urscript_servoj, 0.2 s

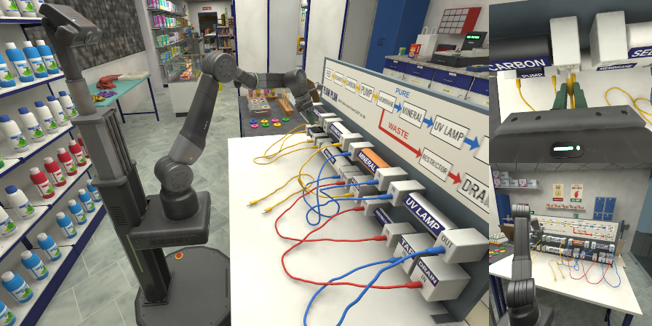R joints -34 42 57 -15 62 39, 685 282 210, 41 -1 -91, -1 -100 1, 12. Torso joints 387. Base. Camera 305 -789 635, 4 86 -51, 100 -7 -5
servoj([-0.5919, 0.7281, 0.9925, -0.2680, 1.0865, 0.6851])
rq_move(226)
set_torso([0.387])
set_base([0.000, 0.000, 0.0000])

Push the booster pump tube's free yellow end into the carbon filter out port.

servoj([-0.5791, 0.7474, 0.9542, -0.2477, 1.1053, 0.6629])
rq_move(254)
